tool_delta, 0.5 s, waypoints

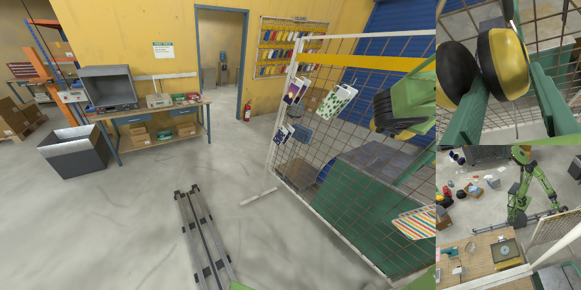R 658 234 454, 82 42 39, 43 0 -90, 46. Base. Head 18 34. Camera 741, 0 56 83, 100 0 0

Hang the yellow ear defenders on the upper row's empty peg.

R479500525500501500490 B500500500 E501499
